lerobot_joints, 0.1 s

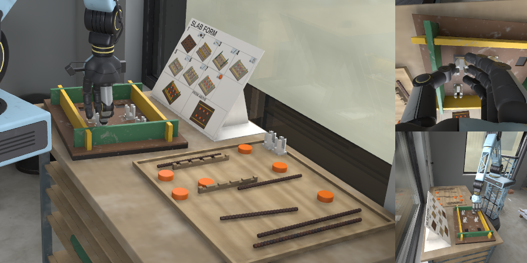R joints -18 40 7 115 -6 22 -36, 603 249 885, 3 5 -100, 42 90 6, 22, tips 0 -22 176, 30 16 177, 0 23 178, -30 16 177. Torso joints 570. Camera -492 -1058 1556, 70 60 -39, 67 -74 6
{"j1.pos": -18.0, "j2.pos": 40.4, "j3.pos": 6.9, "j4.pos": 115.4, "j5.pos": -6.3, "j6.pos": 21.9, "j7.pos": -36.0, "grip.pos": 15, "thumb_x.pos": 0.0, "thumb_y.pos": -22.3, "thumb_z.pos": 176.1, "index_x.pos": 30.3, "index_y.pos": 15.8, "index_z.pos": 176.6, "middle_x.pos": 0.0, "middle_y.pos": 23.2, "middle_z.pos": 178.5, "ring_x.pos": -30.3, "ring_y.pos": 15.6, "ring_z.pos": 176.6, "t1.pos": 570.1}

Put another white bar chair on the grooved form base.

{"j1.pos": -15.0, "j2.pos": 40.0, "j3.pos": 9.0, "j4.pos": 117.5, "j5.pos": -5.7, "j6.pos": 18.6, "j7.pos": -37.9, "grip.pos": 5, "thumb_x.pos": 0.0, "thumb_y.pos": -15.3, "thumb_z.pos": 174.1, "index_x.pos": 30.3, "index_y.pos": 16.2, "index_z.pos": 176.8, "middle_x.pos": 0.0, "middle_y.pos": 13.2, "middle_z.pos": 175.6, "ring_x.pos": -30.3, "ring_y.pos": 16.0, "ring_z.pos": 176.8, "t1.pos": 570.1}
